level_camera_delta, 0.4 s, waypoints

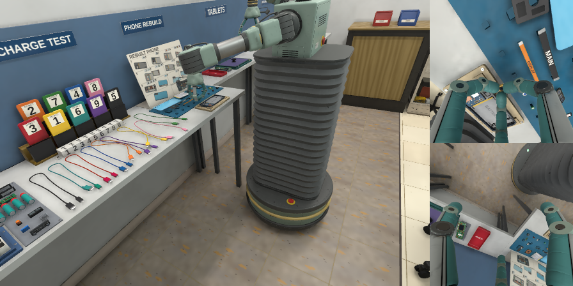R 216 229 1583, 0 100 0, -54 0 -84, 142, tips 0 -82 147, 71 41 147, -71 41 147. L -135 479 1197, 0 100 0, -84 0 54, 8, tips 0 12 132, 11 -6 133, -10 -6 133. Base. Camera 1310, -4 54 84, 100 8 0

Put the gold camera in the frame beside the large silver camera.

R500500500 L534504476500500500492t500497498i496502497m504502498 B500500500
